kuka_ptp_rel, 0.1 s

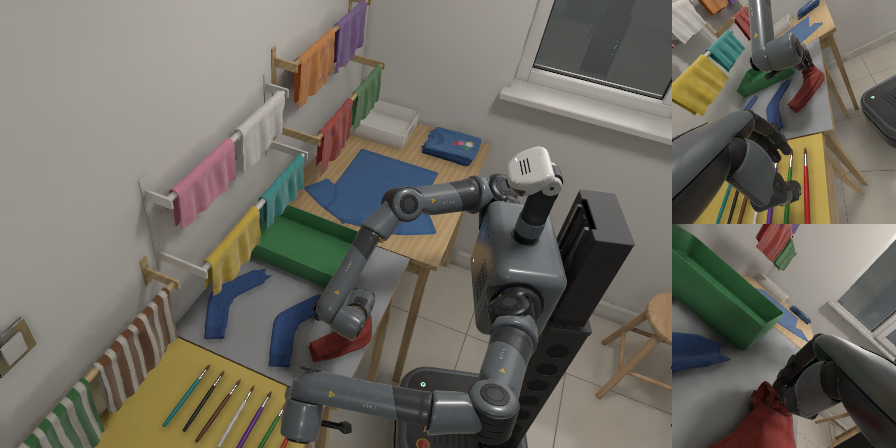R joints 104 1 -117 58 -64 112 -12, 433 13 45, -8 -31 -95, -23 -92 32, 0, tips 14 46 120, 24 53 124, 6 57 125, -13 50 121. L joints 70 95 -71 84 139 -78 -79, 528 431 164, 1 0 -100, -19 98 0, 35, tips 17 -22 123, 26 -73 124, 6 -73 124, -15 -73 121. Torso joints 548. Base. Camera 465 1039 1346, 4 -73 -68, -99 -12 7

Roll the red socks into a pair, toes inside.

R: PTP_REL {A1 -0.27, A2 -0.79, A3 -0.20, A4 -1.02, A5 -0.08, A6 0.33, A7 -0.42}
L: GRIP(34.5)
